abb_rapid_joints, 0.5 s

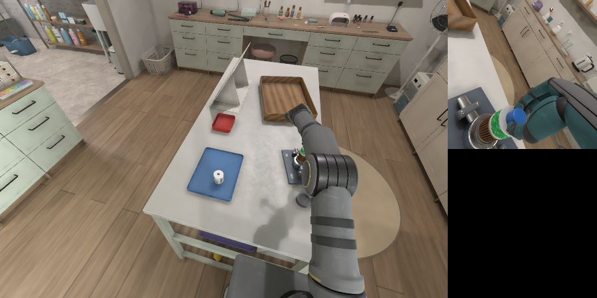R joints -10 56 -3 55 -38 59 86, 656 -6 954, 0 0 -100, 50 -87 0, 16, tips 13 24 104, 18 53 105, 3 52 105. Torso joints 584. Base. Head 16 48. Camera 16 181 1555, 64 18 -74, 27 -96 0
MoveAbsJ [-10.0,56.2,-3.0,55.1,-37.6,59.5,85.8], vmax, fine, tool0;
g_MoveTo 16.3;
Set_thumb [12.7,23.5,103.7];
Set_index [17.8,53.2,104.7];
Set_middle [3.4,51.8,104.8];
Set_torso [584.3];
Set_base [0.0,0.0,0.0];
Set_head [16.0,48.0];

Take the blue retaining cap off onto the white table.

MoveAbsJ [-9.8,55.5,-2.8,54.5,-37.3,60.5,84.8], vmax, fine, tool0;
g_MoveTo 1.3;
Set_thumb [15.8,48.6,94.7];
Set_index [17.2,35.4,97.8];
Set_middle [3.8,42.0,101.0];
Set_base [0.1,0.1,0.0];
